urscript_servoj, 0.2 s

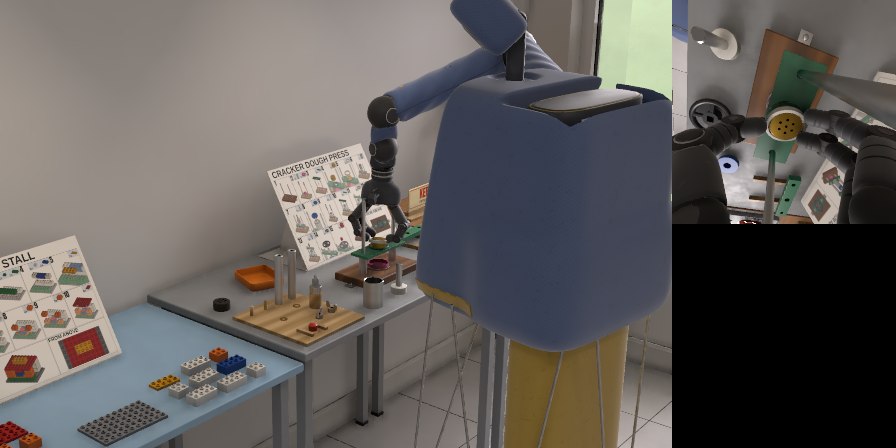R joints 103 40 -115 121 -71 -3 146, 645 -191 843, 5 -1 -100, 92 39 5, 39, tips 0 -32 159, 15 32 161, -15 26 159. Torso joints 653. Base. Camera -1339 1729 1815, 71 -63 -32, -66 -75 0
servoj([1.7950, 0.7046, -2.0047, 2.1193, -1.2374, -0.0603, 2.5466])
rq_move(191)
set_thumb([0.000, -0.032, 0.159])
set_index([0.015, 0.032, 0.161])
set_middle([-0.015, 0.026, 0.159])
set_torso([0.653])
set_base([0.000, 0.000, 0.0000])

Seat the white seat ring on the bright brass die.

servoj([1.7882, 0.7033, -2.0062, 2.1176, -1.2348, -0.0669, 2.5459])
rq_move(216)
set_thumb([0.000, -0.029, 0.158])
set_index([0.015, 0.026, 0.159])
set_middle([-0.015, 0.027, 0.159])
set_base([0.000, 0.000, -0.0002])
